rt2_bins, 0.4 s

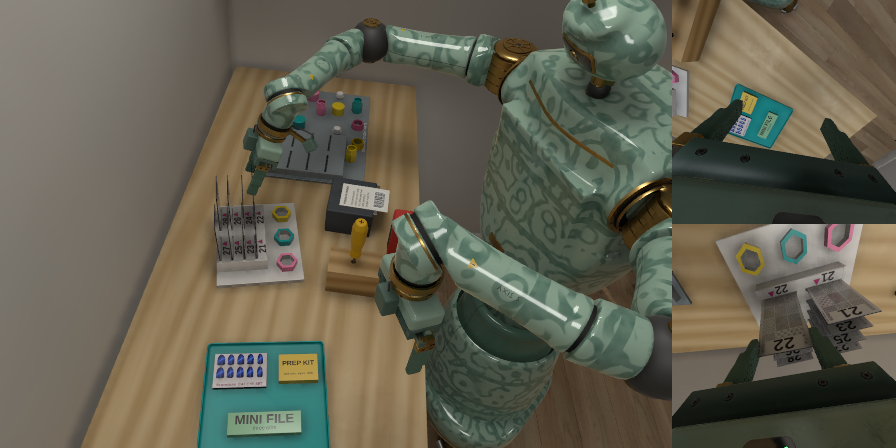R 645 -256 163, 35 0 -94, 15 99 6, 68. L 521 245 277, 0 0 -100, 0 100 0, 110. Base. Camera 788 604 955, -26 -63 -73, -95 30 8

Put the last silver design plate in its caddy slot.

0 128 134 114 117 129 128 121 128 128 128 128 128 128 0 128 128 128
